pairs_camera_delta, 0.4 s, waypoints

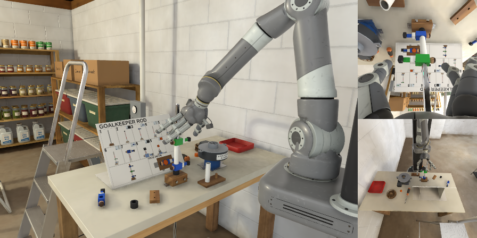R 22 69 1133, -38 73 57, -78 9 -62, 128, tips 0 -77 176, 30 123 159, 0 74 178, -30 125 157. Base. Camera 546, 2 -98 -22

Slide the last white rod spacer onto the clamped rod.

position x=+3 y=-6 z=-5 rotation rx=+0.0 ry=-0.1 rz=+0.0 grip=-17 thumb thumb_x=+0 thumb_y=+10 thumb_z=+0 index index_x=+0 index_y=+2 index_z=-1 middle middle_x=+0 middle_y=-10 middle_z=+0 ring ring_x=+0 ring_y=+0 ring_z=+0 | base forward=+0 left=+0 turn_left=+0.0
